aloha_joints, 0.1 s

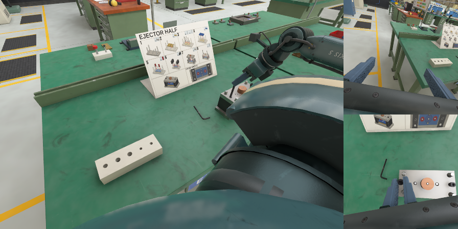R joints 88 128 -89 110 -77 59 -24, 262 -595 169, 53 2 -85, 4 -100 0, 12. L joints -30 30 76 133 -67 83 -35, 278 390 265, 79 -53 -32, -56 -83 0, 110. Torso joints 389. Base. Head -46 45. Camera 86 -58 499, 49 -50 -71, -72 -70 0
[-0.527, 0.531, 1.323, 2.323, -1.161, 1.446, -0.616, 1.00, 1.532, 2.239, -1.552, 1.917, -1.336, 1.035, -0.419, 0.11, 0.389, 0.000, 0.000, 0.000, -0.797, 0.787]

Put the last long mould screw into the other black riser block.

[-0.527, 0.531, 1.323, 2.323, -1.161, 1.446, -0.617, 1.00, 1.533, 2.237, -1.632, 1.917, -1.355, 0.962, -0.435, 0.00, 0.389, 0.000, 0.000, 0.000, -0.797, 0.787]
